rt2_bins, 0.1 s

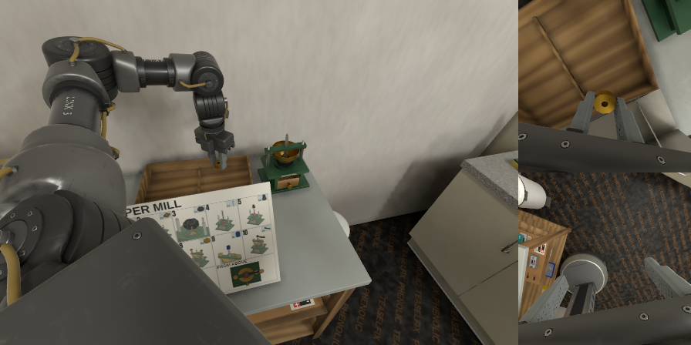R 515 -369 1165, 0 0 -100, 0 -100 0, 110. L 443 529 1017, -1 0 -100, 20 -98 0, 29. Base. Head 42 44. Camera 112 55 1519, 53 48 -70, 67 -74 0

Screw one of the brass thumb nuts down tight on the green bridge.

0 128 128 128 128 128 128 0 128 128 128 128 128 128 255 128 128 119 128 128
